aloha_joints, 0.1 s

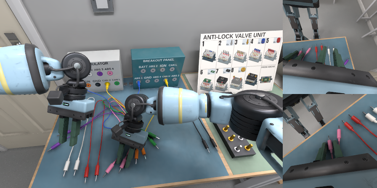R joints 101 8 -100 82 -60 75 -93, 351 62 16, -62 25 -74, 37 93 0, 23. L joints 122 38 -104 103 -56 106 -128, 367 208 149, -64 15 -75, 24 97 -1, 23. Torso joints 408. Base. Head 0 46. Camera 193 0 515, 70 0 -72, 0 -100 0
[2.133, 0.664, -1.808, 1.793, -0.970, 1.848, -2.241, 0.21, 1.771, 0.147, -1.739, 1.434, -1.051, 1.304, -1.625, 0.21, 0.408, 0.000, 0.000, 0.000, 0.000, 0.800]

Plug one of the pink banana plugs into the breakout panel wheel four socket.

[2.133, 0.664, -1.807, 1.791, -0.970, 1.849, -2.243, 0.21, 1.763, 0.144, -1.743, 1.424, -1.057, 1.300, -1.633, 0.00, 0.408, 0.000, 0.000, 0.000, 0.000, 0.799]
